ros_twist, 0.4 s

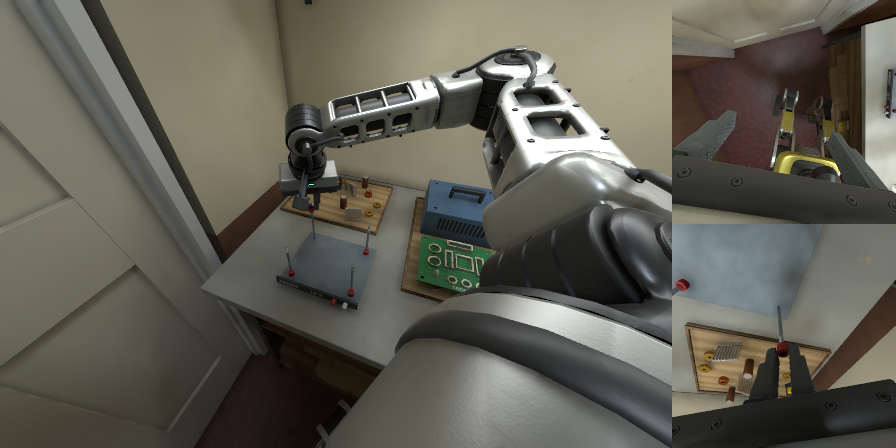R 459 -303 122, 28 -19 -94, 55 83 0, 13. L 282 193 366, 0 0 -100, 0 -100 0, 110. Base. Head -42 42. Camera 102 -56 446, 55 -50 -67, -67 -74 0

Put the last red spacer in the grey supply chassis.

right_twist: {linear: {x: -0.001, y: -0.001, z: -0.024}, angular: {x: 0.00, y: 0.00, z: 0.00}}
right_gripper: {position: 0.009}
left_twist: {linear: {x: 0.000, y: 0.000, z: 0.000}, angular: {x: 0.00, y: 0.00, z: 0.00}}
left_gripper: {position: 0.110}
cmd_vel: {linear: {x: 0.000, y: 0.000}, angular: {z: 0.000}}
head: {pan: 0.00, tilt: 0.00}
